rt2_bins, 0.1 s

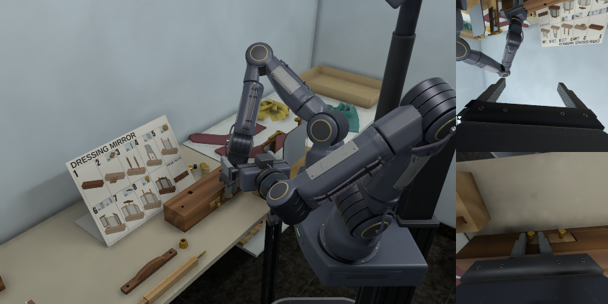R 375 -223 50, 15 -12 -98, 64 77 0, 25. L 341 131 427, 31 -94 -16, 95 30 7, 110. Base. Camera 398 975 983, -1 -84 -54, -100 1 0

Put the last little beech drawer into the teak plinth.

0 120 134 145 132 125 121 103 128 128 128 128 128 128 0 128 128 128
